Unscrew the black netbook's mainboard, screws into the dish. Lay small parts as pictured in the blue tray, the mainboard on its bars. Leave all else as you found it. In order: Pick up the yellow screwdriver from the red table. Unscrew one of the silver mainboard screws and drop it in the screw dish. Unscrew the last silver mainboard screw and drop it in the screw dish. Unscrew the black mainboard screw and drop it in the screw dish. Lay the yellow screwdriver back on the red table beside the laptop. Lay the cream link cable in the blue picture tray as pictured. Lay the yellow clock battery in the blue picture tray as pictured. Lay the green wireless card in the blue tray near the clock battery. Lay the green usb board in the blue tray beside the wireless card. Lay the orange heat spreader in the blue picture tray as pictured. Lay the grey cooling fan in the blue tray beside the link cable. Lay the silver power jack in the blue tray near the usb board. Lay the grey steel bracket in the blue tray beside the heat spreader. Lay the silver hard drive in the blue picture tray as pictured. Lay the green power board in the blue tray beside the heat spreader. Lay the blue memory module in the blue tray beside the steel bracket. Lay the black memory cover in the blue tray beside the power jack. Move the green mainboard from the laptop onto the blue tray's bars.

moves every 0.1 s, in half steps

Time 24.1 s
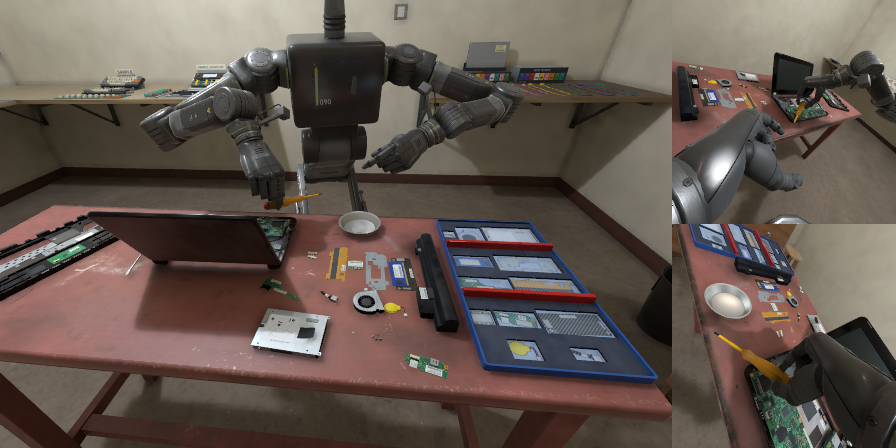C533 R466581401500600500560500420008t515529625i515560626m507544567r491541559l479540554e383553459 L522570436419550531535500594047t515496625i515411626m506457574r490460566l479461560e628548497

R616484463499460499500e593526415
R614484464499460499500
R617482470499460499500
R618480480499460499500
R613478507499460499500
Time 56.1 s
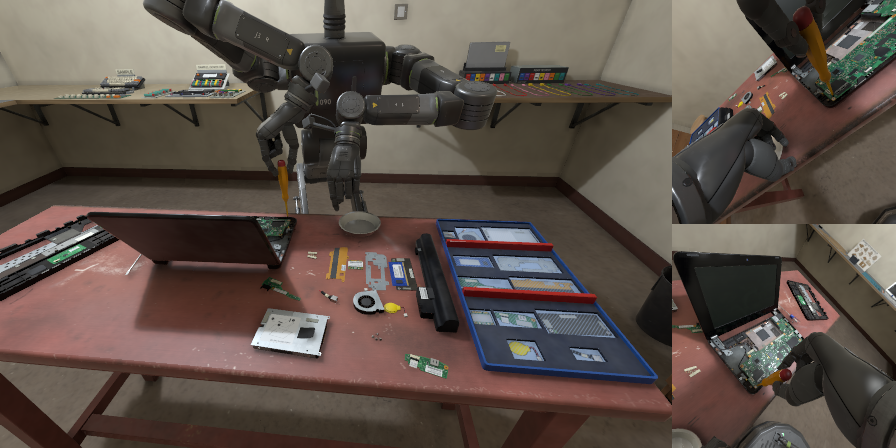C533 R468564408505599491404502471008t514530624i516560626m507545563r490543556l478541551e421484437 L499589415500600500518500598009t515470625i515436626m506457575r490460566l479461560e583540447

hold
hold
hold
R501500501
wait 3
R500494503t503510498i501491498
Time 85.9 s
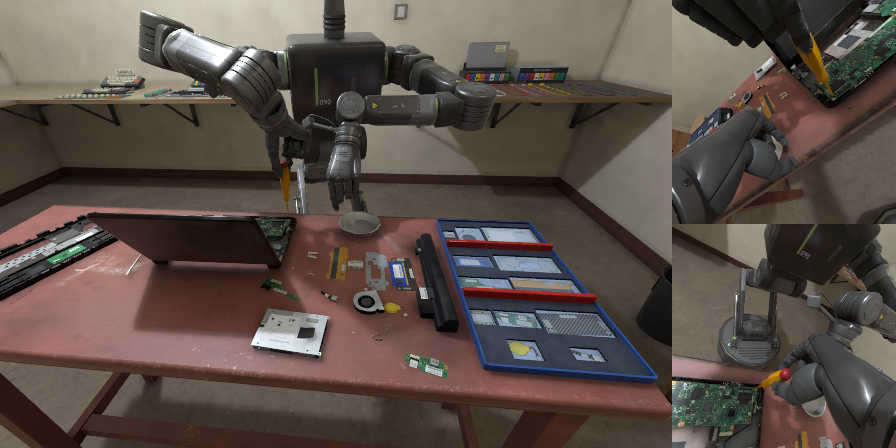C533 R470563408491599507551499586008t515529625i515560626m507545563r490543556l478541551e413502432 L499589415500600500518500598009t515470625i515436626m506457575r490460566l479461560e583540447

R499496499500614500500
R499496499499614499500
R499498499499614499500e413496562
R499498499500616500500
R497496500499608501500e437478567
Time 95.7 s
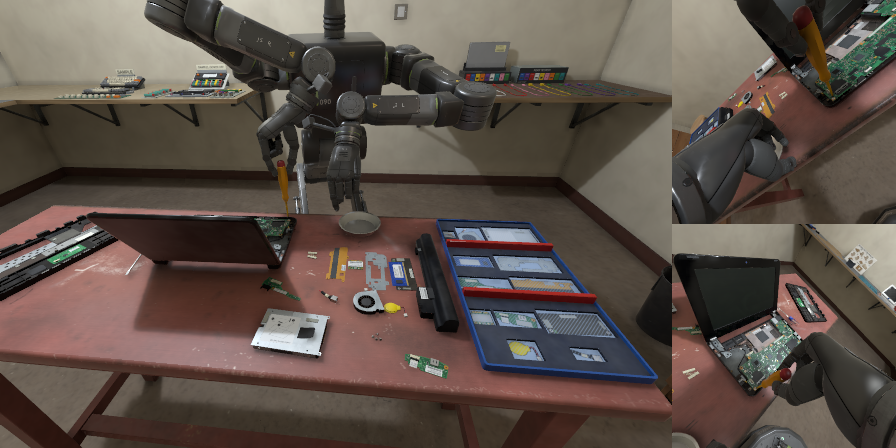C533 R468563408502599490404499471008t515530624i515560626m507545563r490543556l478541551e421487435 L499589415500600500518500598009t515470625i515436626m506457575r490460566l479461560e583540448

R501504501
hold
hold
hold
R501500501
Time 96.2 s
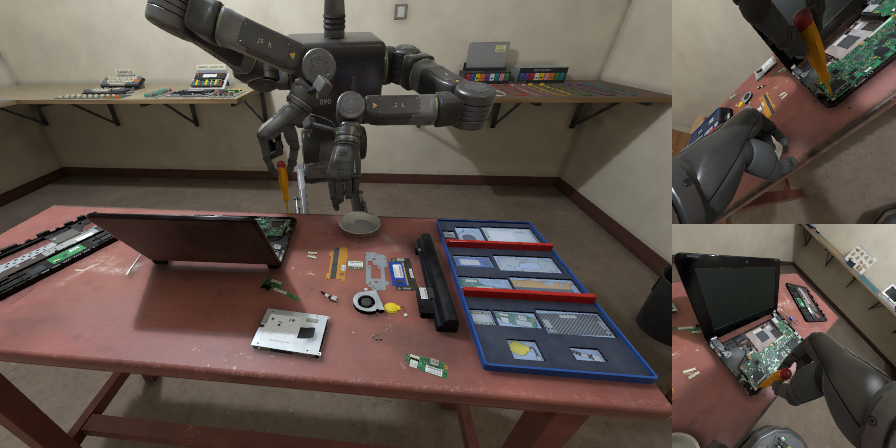C533 R468564408502599489404499471008t515530624i515560626m507545563r490543556l478541551e421488435 L499589415500600500518500598009t515470625i515436626m506457575r490460566l479461560e583540448

hold
hold
hold
hold
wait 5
Rt500510497
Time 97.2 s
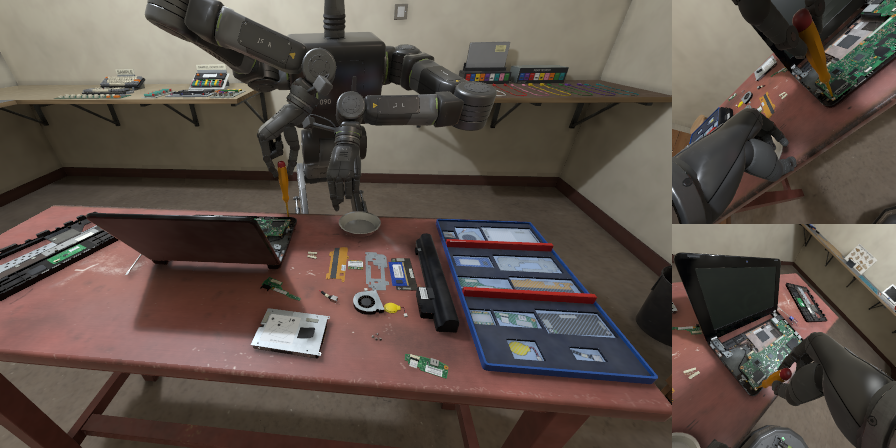C533 R468564408502599489404499471008t515530624i515560626m507545563r490543556l478541551e422488435 L499589415500600500518500598009t515470625i515436626m506457575r490460566l479461560e583540448

hold
hold
hold
hold
hold
R501496501
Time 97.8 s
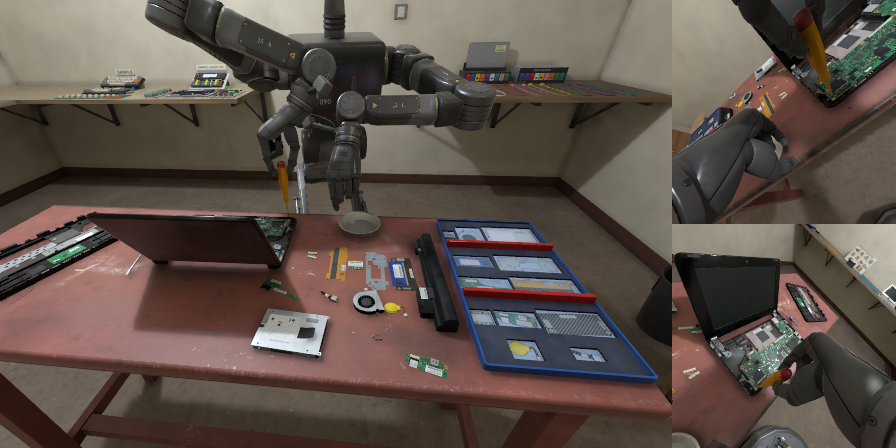C533 R468564408502599490404499471008t515530624i515560626m507545563r490543556l478541551e422488435 L499589415500600500518500598009t515470625i515436626m506457575r490460566l479461560e583540448

R501494501
R500492500
R500494500
R500500500
R501504501
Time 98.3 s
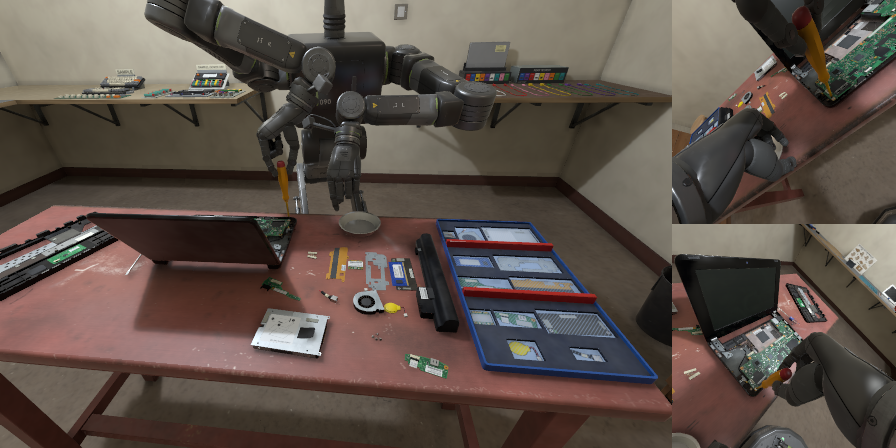C533 R468564408502599490404499471008t515530624i515560626m507545563r490543556l478541551e421488435 L499589415500600500518500598009t515470625i515436626m506457575r490460566l479461560e583540448

R500504503
hold
hold
hold
hold
hold
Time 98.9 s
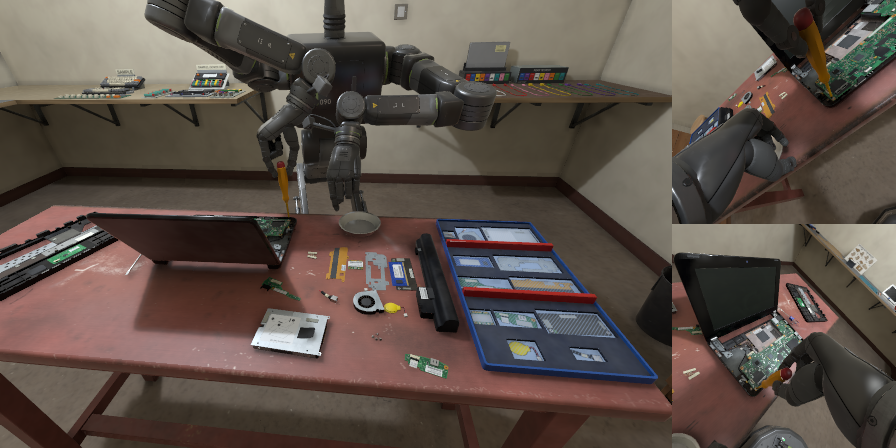C533 R468564408502599489404499471008t515530624i515560626m507545563r490543556l478541551e421488435 L499589415500600500518500598009t515470625i515436626m506457575r490460566l479461560e583540448

hold
R501494501
R501490501
R499492501
R497496503
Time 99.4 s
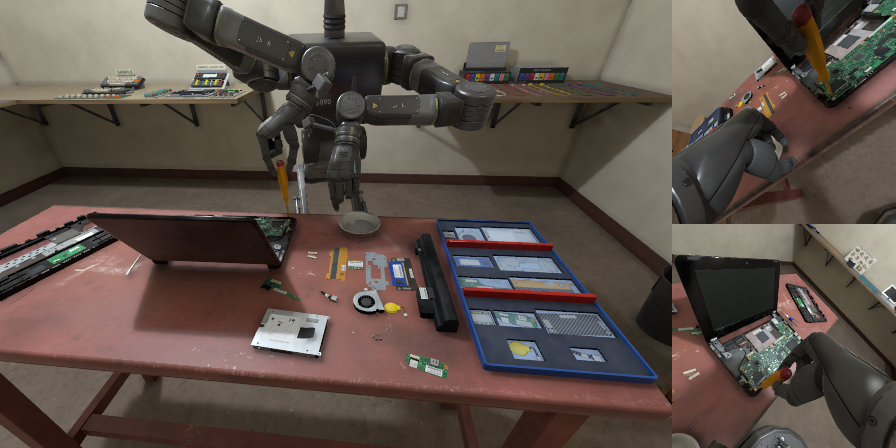C533 R468563408502599490404499472008t515530624i515560626m507545563r490543556l478541551e421488435 L499589415500600500518500598009t515470625i515436626m506457575r490460566l479461560e583540448

R497502503
R500504503
R501504501
hold
hold
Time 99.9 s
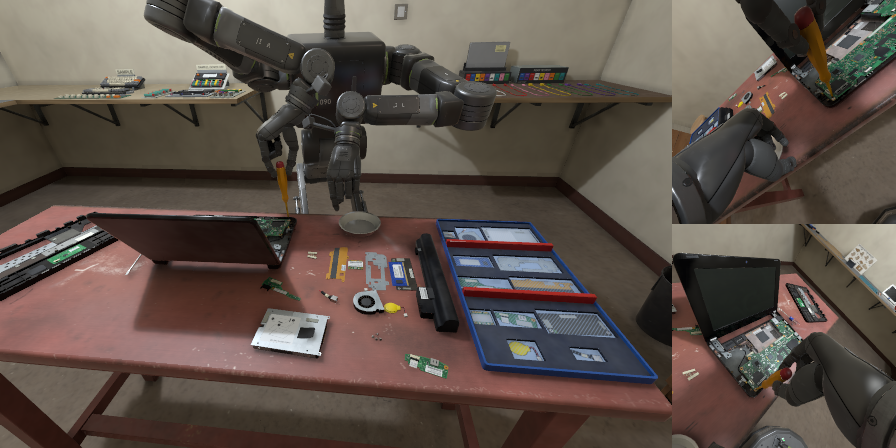C533 R468564408502599489404499471008t515530624i515560626m507545563r490543556l478541551e421488435 L499589415500600500518500598009t515470625i515436626m506457575r490460566l479461560e583540448

R500500503
hold
hold
hold
hold
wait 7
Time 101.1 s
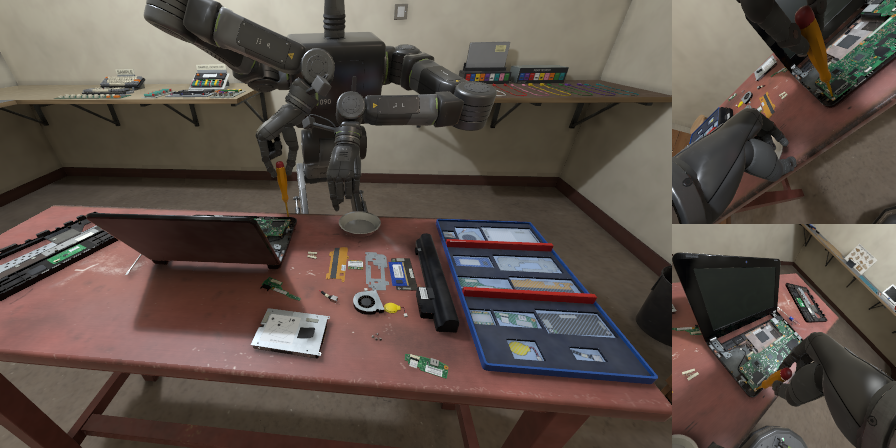C533 R468564408502599490404499471007t515530624i515560626m507545563r490543556l478541551e421488435 L499589415500600500518500598009t515470625i515436626m506457575r490460566l479461560e583540448

hold
hold
hold
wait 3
R500500500500456500500
R499500496500412500500e437498526
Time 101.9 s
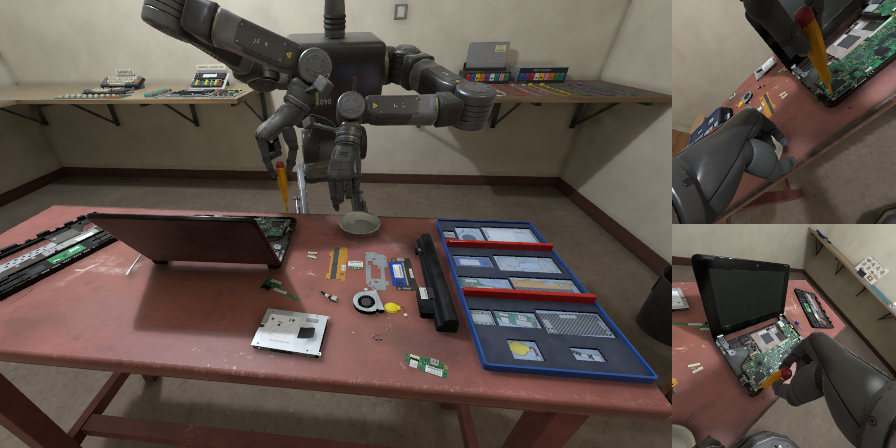C533 R468564407504599490411499454007t515530624i515560626m507545563r490543556l478541551e419488435 L499589415500600500518500598009t515470625i515436626m506457575r490460566l479461560e583540448

R499500496500388500500
R500500494500386500500e399516548
R503500494500384500500t502510498
R504500496500384500500e392540563
R504500499499390499500
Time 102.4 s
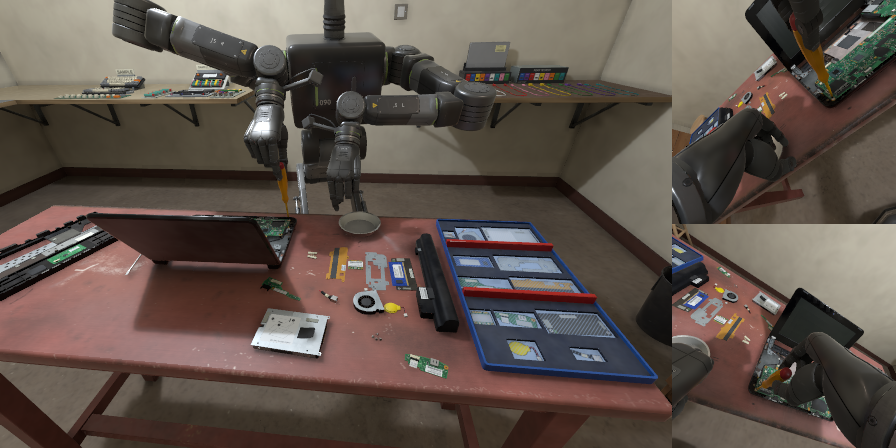C533 R468564406510599499490500401007t516530624i515560626m507545563r490543556l478541551e394493448 L499589415500600500518500598009t515470625i515436626m506457575r490460566l479461560e583540447

R506500500499396499500e426542556
R506500500499406499500
R507500499499416499500
R506500500499422499500
R506500500499424499500e487530504
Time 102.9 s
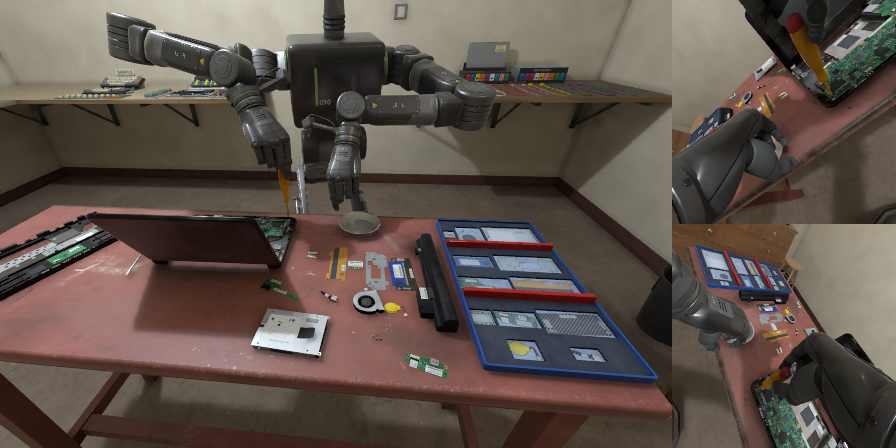C533 R469564406508599506562500421007t516530624i515560626m507545563r490543556l478541551e382501457 L499589415500600500518500598009t515470625i515436626m506457575r490460566l479461560e583540447

R506500500499424499500e490552490
R507500502499424499500
R504500504499420499500
R505500506500414500500
R507500507501406499500t500509497
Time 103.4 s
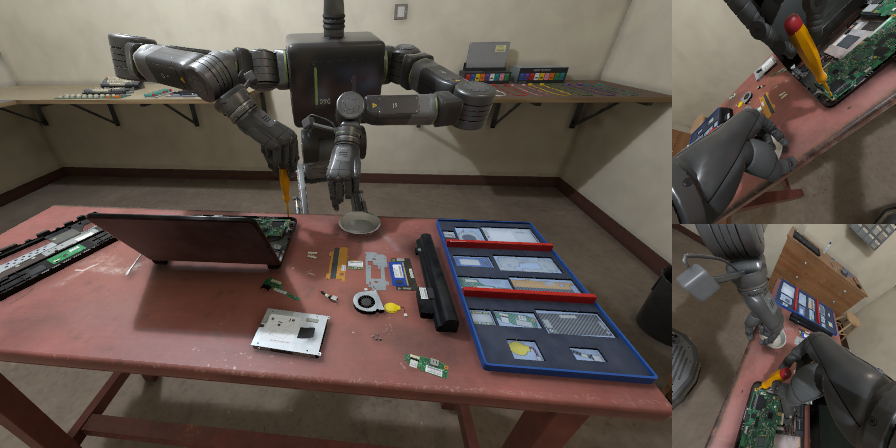C533 R470564406502599510598500480007t516530624i515561626m507545563r490543556l478541551e383510452 L499589415500600500518500598009t515470625i515436626m506457575r490460566l479461560e583540448

R507500507501396499500
R507500507501388499500e569516433
R505500509500384500500e581506432
R504500510500384500500e587504438
R502498511500386500500e588502445
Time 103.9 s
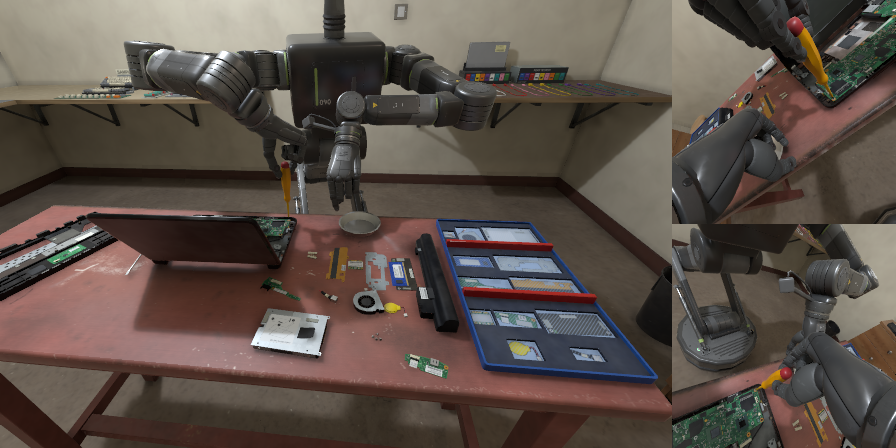C533 R471564408493599508572499569007t516530624i515560626m507545563r490543556l478541551e400513437 L499589415500600500518500598009t515470625i515436626m506457575r490460566l479461560e583540447

R500500511500386500500e588504451
R498500510500384500500e585500459
R497500508501382501500e582480470
R497500508501384501500e577446483
R497498506501394501500e567428495
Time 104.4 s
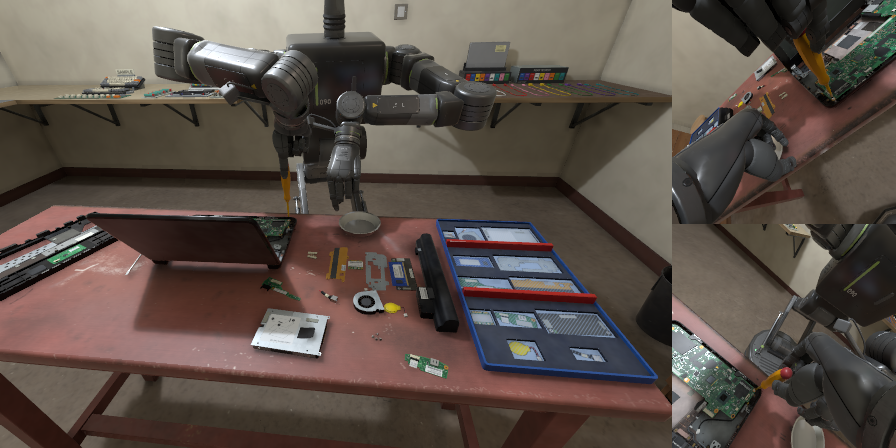C533 R470564409490599499481499598007t516530624i515560626m507545563r490543556l478541551e420508428 L499589415500600500518500598009t515470625i515436626m506457575r490460566l479461560e583540448

R496498504500434503500
hold
R499500501
R500498500500500500500e507496499
hold
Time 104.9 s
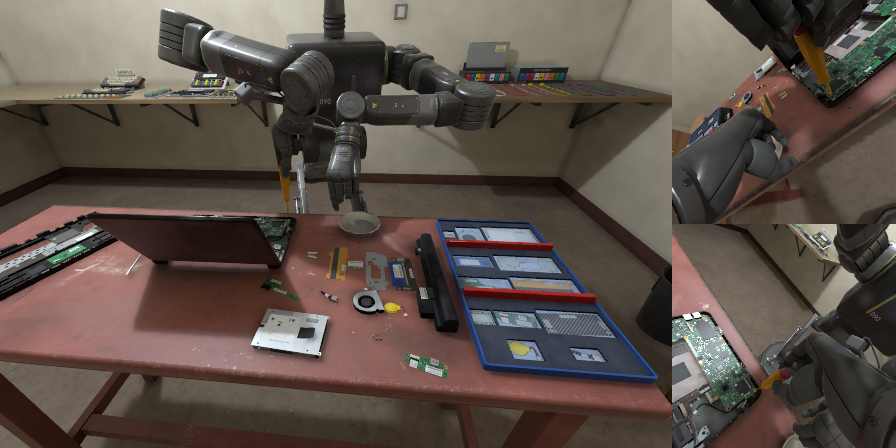C533 R469564409490599497462499592008t516530624i515560626m507545563r490543556l478541551e425502428 L499589415500600500518500598009t515470625i515436626m506457575r490460566l479461560e583540448

Rt499509498i502490497
hold
hold
hold
hold
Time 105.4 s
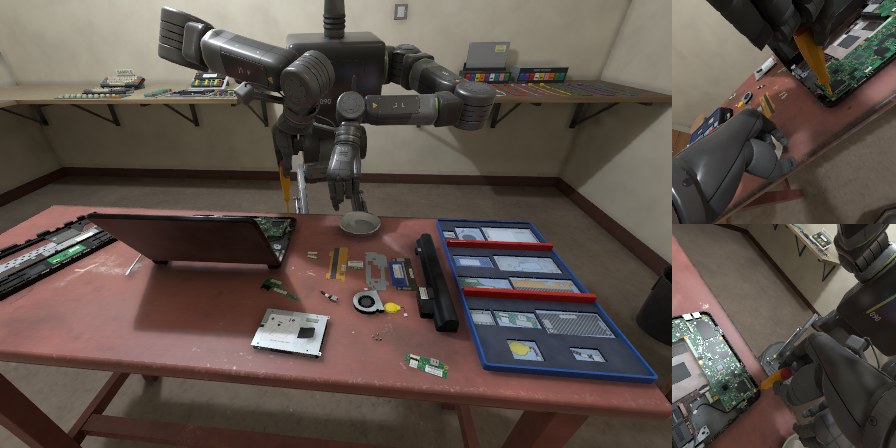C533 R469564409490599497462499592008t514530624i516560626m507545563r490543556l478541551e425502428 L499589415500600500518500598009t515470625i515436626m506457575r490460566l479461560e583540448

hold
R500494503
R500490503500508500500
R503492500500544500500
R506496497500586500500t502510498e469506507
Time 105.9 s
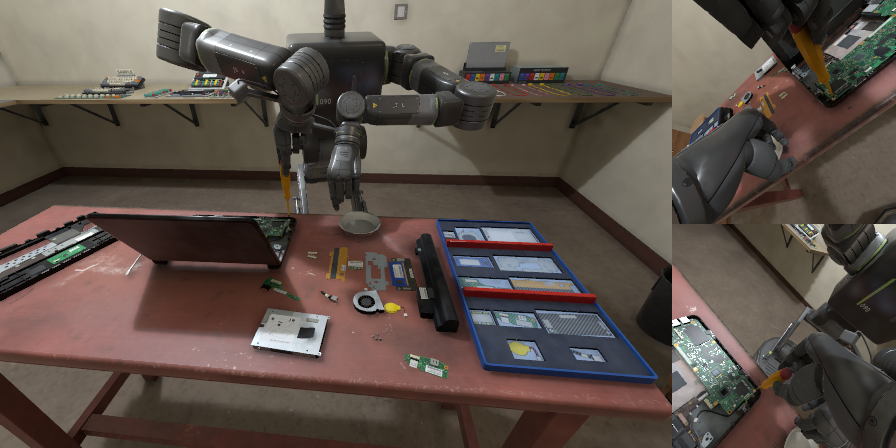C533 R470563409489599499481499598008t514530624i516560626m507545563r490543556l478541551e424502428 L499589415500600500518500598009t515470625i515436626m506457575r490460566l479461560e583540448

R506498497500610500500
R504496496500614500500e437504521
R504496496500614500500
R503496494500614500500
R502498496499614499500
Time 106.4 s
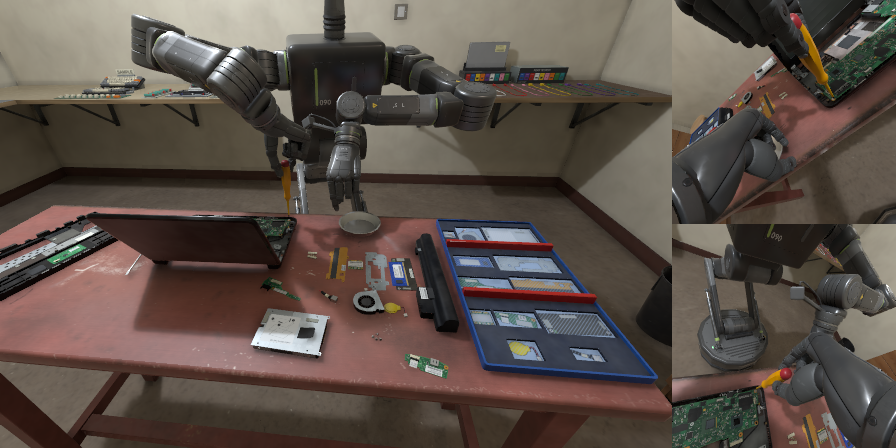C533 R471563408492599509572499570008t515530624i516560626m507545563r490543556l478541551e407503435 L499589415500600500518500598009t515470625i515436626m506457575r490460566l479461560e583540447

R499498496499614499500
R496498496499616499500
R497496497499612499500e426484570
R499496499499606499500
R499496499499598499500e458466558
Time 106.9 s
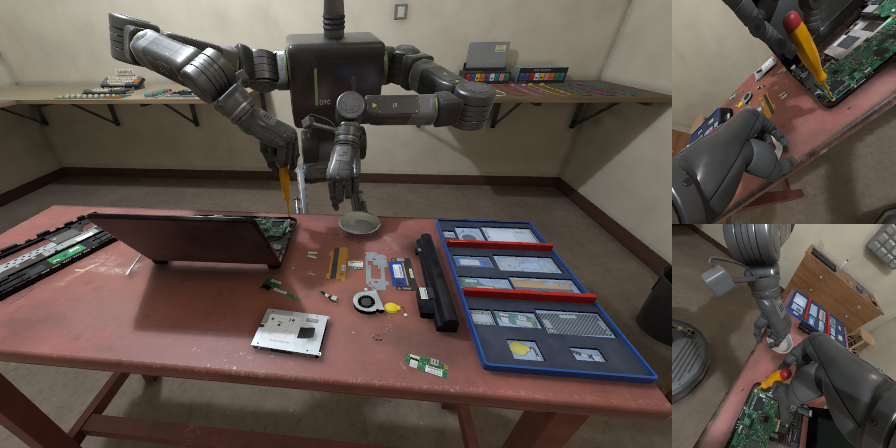C533 R470563406503599511598499479008t515530624i516560626m507545563r490543556l478541551e387501451 L499589415500600500518500598009t515470625i515436626m506457575r490460566l479461560e583540447

R497498500499586499500
R497496500500572500500e495446535
R499498501500564500500
R498498504500562500500e512450519
R498498504500560500500e505474511
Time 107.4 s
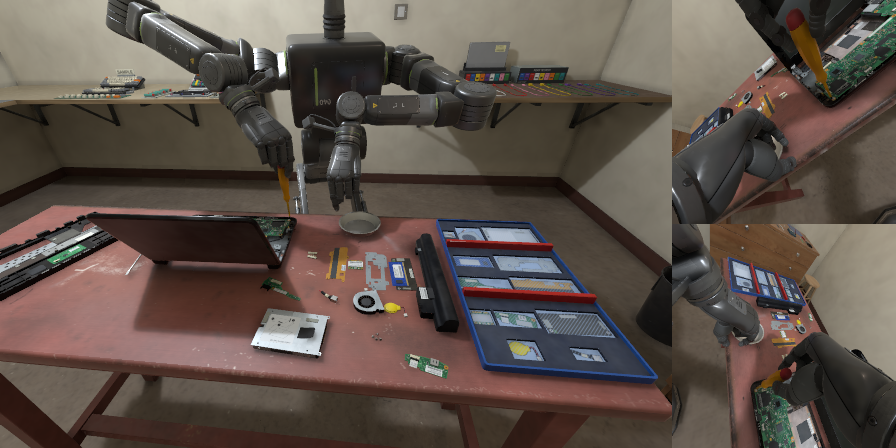C533 R469563406509599506569498427008t515530624i516560626m507545563r490543556l478541551e386489459 L499589415500600500518500598009t515470625i515436626m506457575r490460566l479461560e583540448

R497496503500560500500t503510498e499502501
R497498503500562500500e496520490
R499498501500564500500e499530479
R498496504499580501500e515534461
R497496506499598501500e541516445
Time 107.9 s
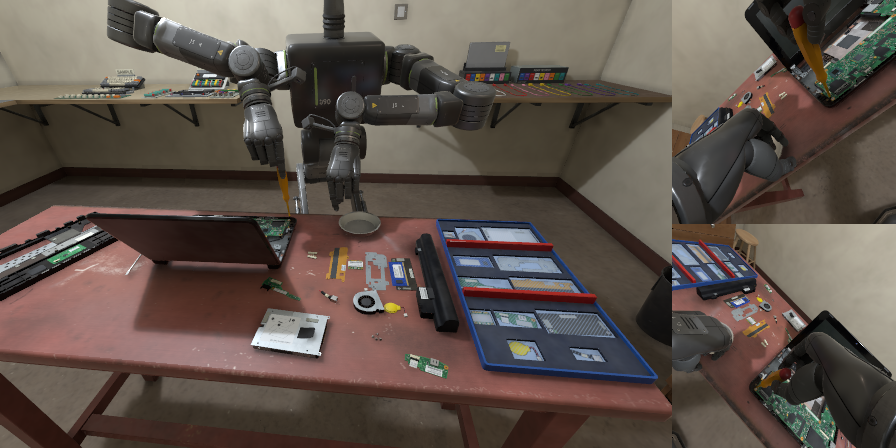C533 R468563407511599500514498401008t517530625i516560626m507545563r490543556l478541551e386493456 L499589415500600500518500598009t515470625i515436626m506457575r490460566l479461560e583540448

R500496506497610500500
R501496507497614500500e604460430
R503498509500616500500
R503496509501616501500t500510497e618470442
R503498509501614501500e616476454
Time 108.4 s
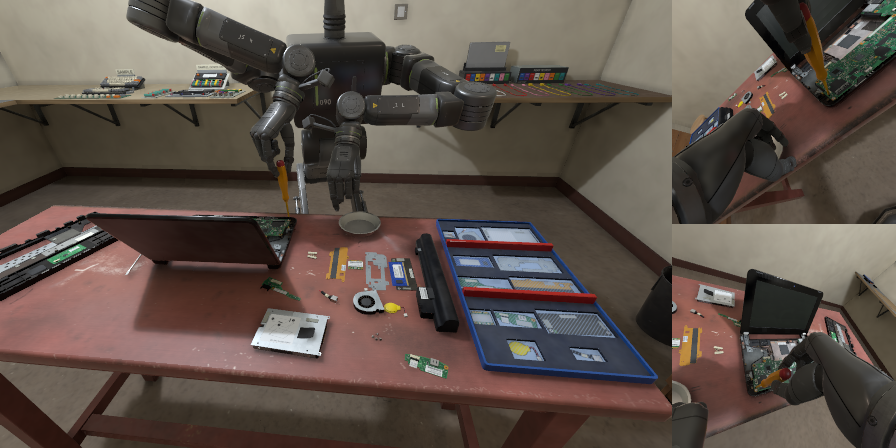C533 R468563407506599490425498434008t516530625i516560626m507545563r490543556l478541551e409488440 L499589415500600500518500598009t515470625i515436626m506457575r490460566l479461560e583540448

R504498510500610503500e604482465
R504500510501574501500
R503498506501532501500
hold
hold
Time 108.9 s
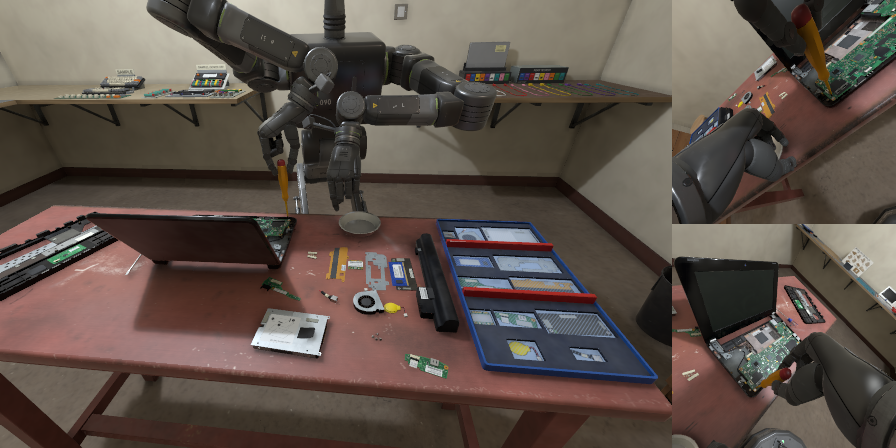C533 R468563408500599488404497472008t516530624i516560626m507545563r490543556l478541551e423485435 L499589415500600500518500598009t515470625i515436626m506457575r490460566l479461560e583540447

hold
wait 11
R503498506
R504498507
R503502506
R501506504
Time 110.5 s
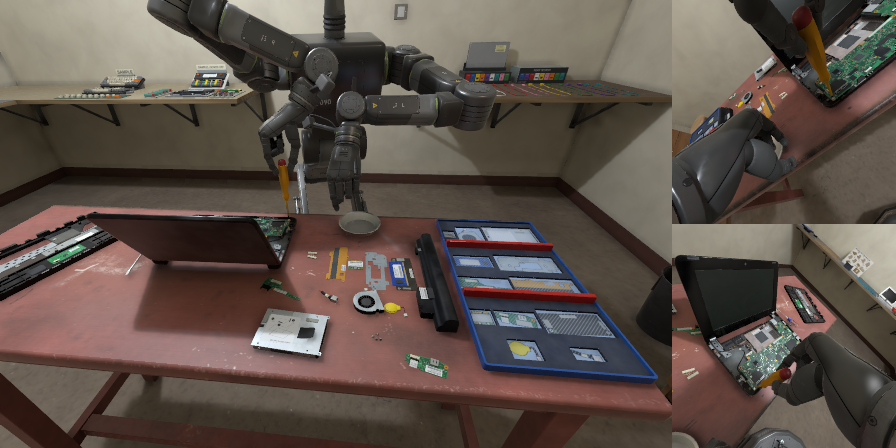C533 R469563409500599488404497471008t516530624i516560626m507545563r490543556l478541551e423486435 L499589415500600500518500598009t515470625i515436626m506457575r490460566l479461560e583540447

hold
hold
R501500501
hold
hold
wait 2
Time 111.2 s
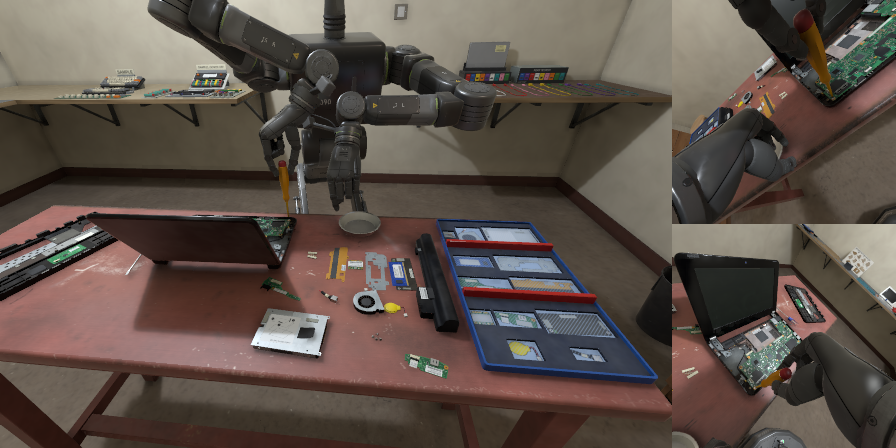C533 R469564409500599488404497471008t516530624i516560626m507545563r490543556l478541551e424486435 L499589415500600500518500598009t515470625i515436626m506457575r490460566l479461560e583540447

hold
hold
hold
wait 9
R500496503
R500494503
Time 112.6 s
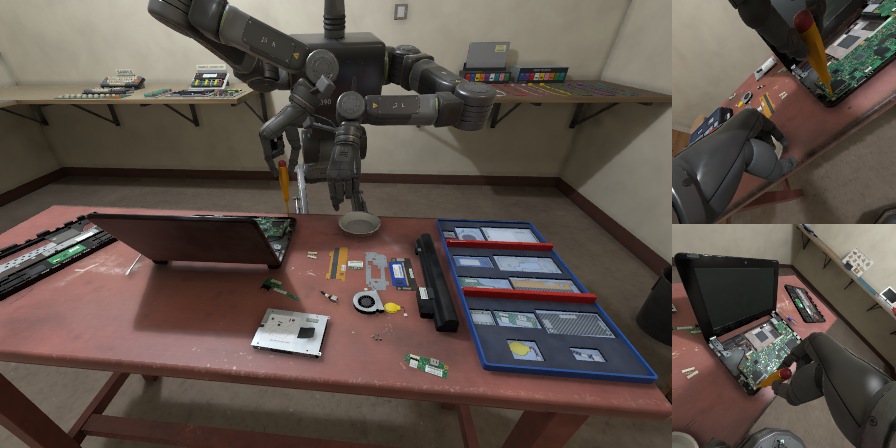C533 R469564409500599489404497471008t516530624i516560626m507545563r490543556l478541551e424486435 L499589415500600500518500598009t515470625i515436626m506457575r490460566l479461560e583540447

R500494500
hold
R500500500
R500504503
hold
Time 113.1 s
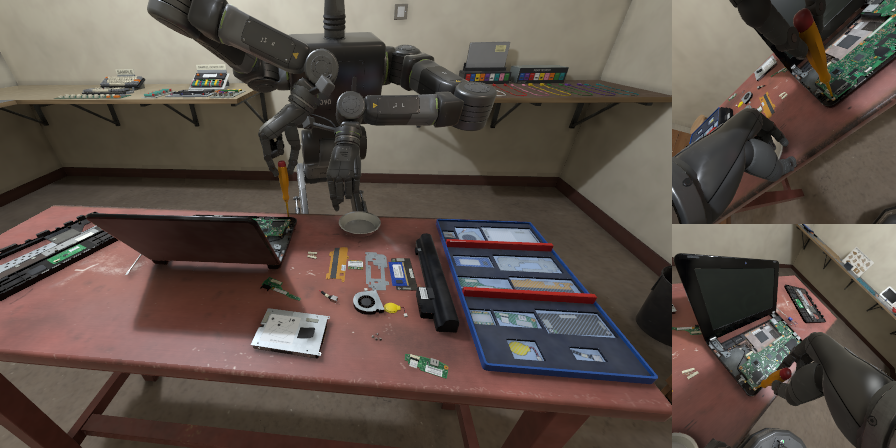C533 R468564409500599488404497471008t516530624i516560626m507545563r490543556l478541551e423486435 L499589415500600500518500598009t515470625i515436626m506457575r490460566l479461560e583540447

hold
hold
hold
hold
hold
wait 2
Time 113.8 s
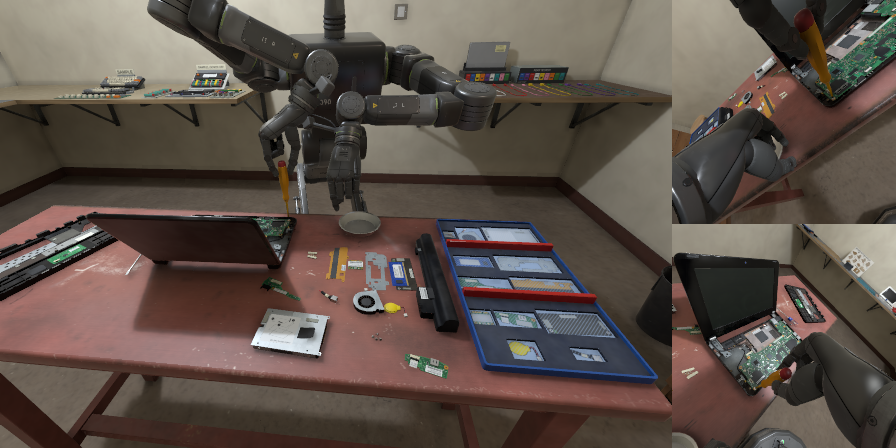C533 R468564409500599488404497471008t516530624i516560626m507545563r490543556l478541551e423486435 L499589415500600500518500598009t515470625i515436626m506457575r490460566l479461560e583540447

Rt499509497
hold
hold
hold
hold
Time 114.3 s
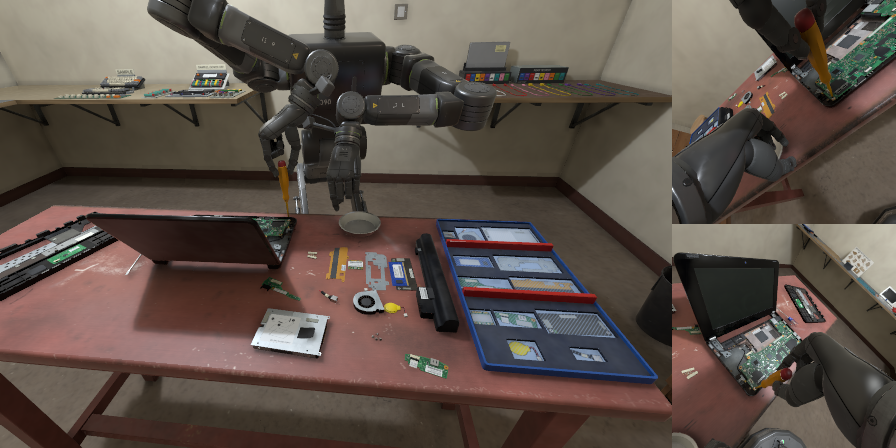C533 R468564409500599489404497471008t515530624i516560626m507545563r490543556l478541551e423486435 L499589415500600500518500598009t515470625i515436626m506457575r490460566l479461560e583540447

hold
hold
Rt502510498
hold
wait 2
R501496501
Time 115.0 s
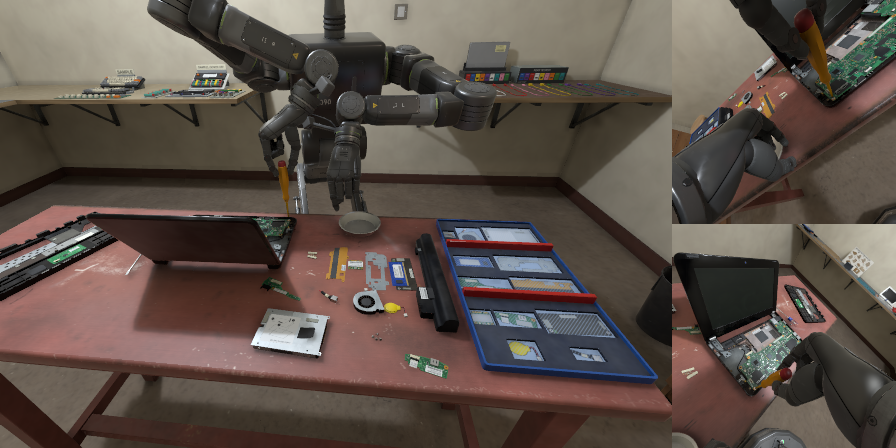C533 R468564409500599488404497471008t515530624i516560626m507545563r490543556l478541551e423486435 L499589415500600500518500598009t515470625i515436626m506457575r490460566l479461560e583540447

R501492501
hold
R499496501
R499500501
R500504500
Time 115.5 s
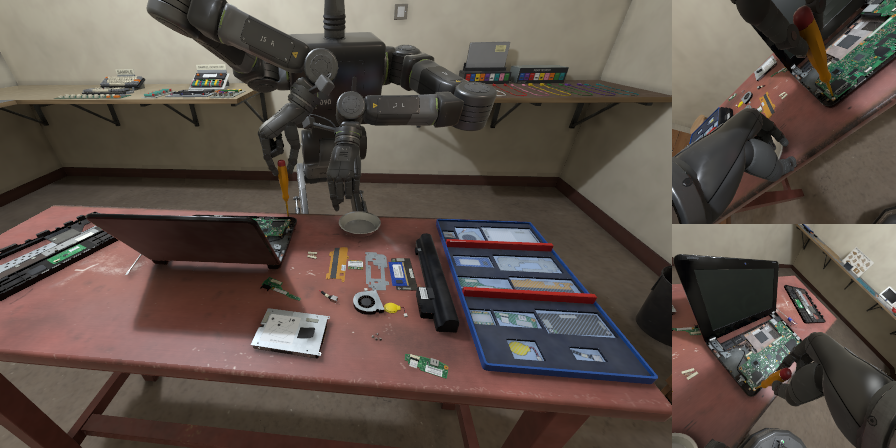C533 R468564409500599489404497471008t515530624i516560626m507545563r490543556l478541551e423486435 L499589415500600500518500598009t515470625i515436626m506457575r490460566l479461560e583540447

R501504501
hold
hold
hold
hold
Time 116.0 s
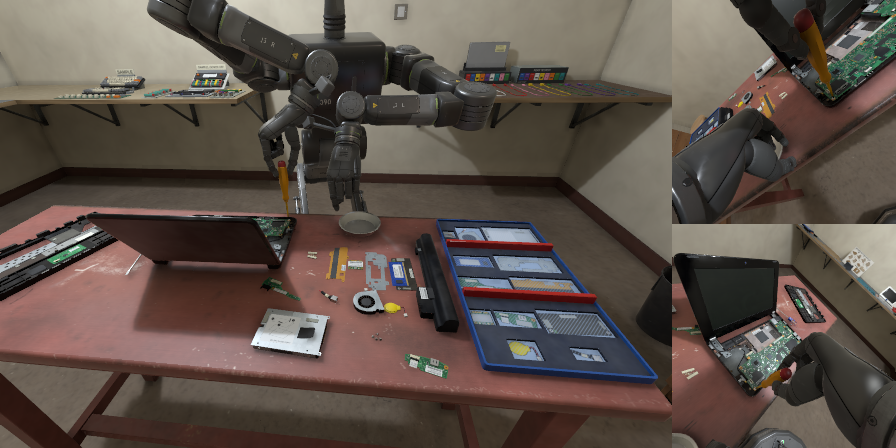C533 R468564409500599488404497471008t515530624i516560626m507545563r490543556l478541551e423486435 L499589415500600500518500598009t515470625i515436626m506457575r490460566l479461560e583540447

hold
hold
hold
hold
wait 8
R500496503
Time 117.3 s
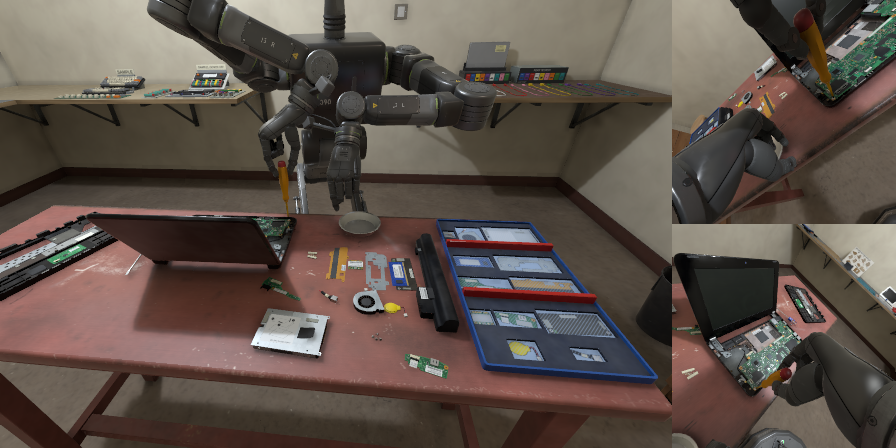C533 R468564409500599488404497471008t515530624i516560626m507545563r490543556l478541551e423486435 L499589415500600500518500598009t515470625i515436626m506457575r490460566l479461560e583540447

R500494503
R501494501
R501494499
R503500500
R501504501
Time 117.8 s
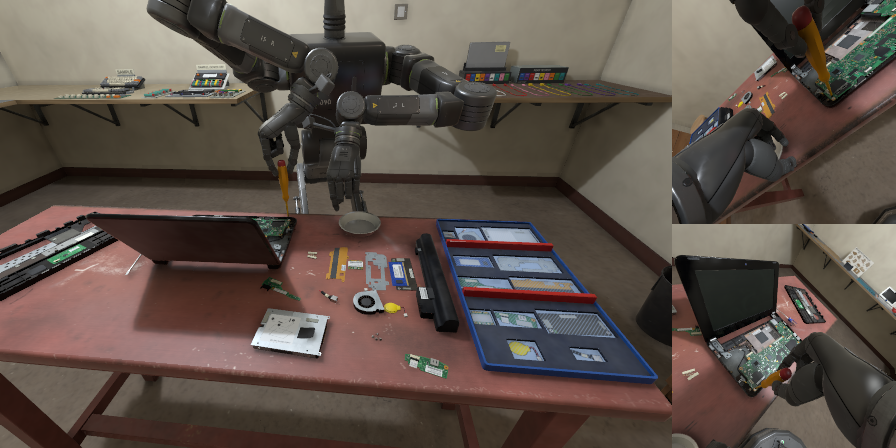C533 R468564408500599489404497471008t515530624i516560626m507545563r490543556l478541551e423486435 L499589415500600500518500598009t515470625i515436626m506457575r490460566l479461560e583540447

hold
hold
hold
hold
hold
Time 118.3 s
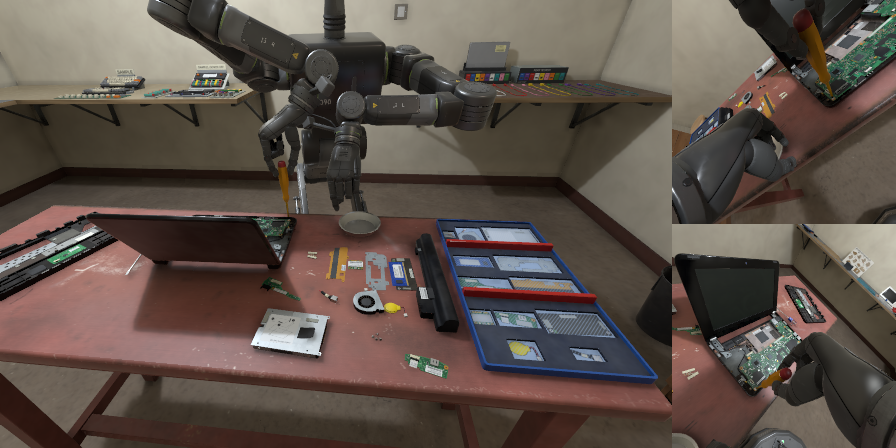C533 R468564409500599489404497471008t515530624i516560626m507545563r490543556l478541551e423486435 L499589415500600500518500598009t515470625i515436626m506457575r490460566l479461560e583540447

hold
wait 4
R501500501500494500500
R497500500500456500500e471494513
R496500498500414500500
R494500497500392500500e407504538
